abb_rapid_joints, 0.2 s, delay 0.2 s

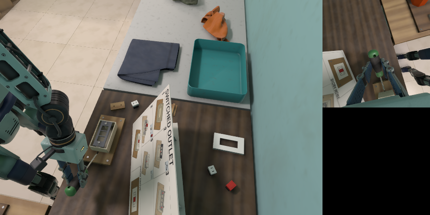R joints 4 36 -6 122 -41 24 -61, 424 -162 928, 0 -34 -94, -100 1 0, 32. Torso joints 456. Base. Camera 723 -289 1601, -11 54 -83, 98 18 -1
MoveAbsJ [4.2,35.7,-6.3,122.4,-41.0,24.5,-60.8], vmax, fine, tool0;
g_MoveTo 32.4;
Set_torso [455.8];
Set_base [0.0,0.0,0.0];

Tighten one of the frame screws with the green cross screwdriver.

MoveAbsJ [6.7,32.8,-2.2,123.4,-37.5,25.8,-63.7], vmax, fine, tool0;
g_MoveTo 20.5;
Set_base [0.1,0.1,0.0];
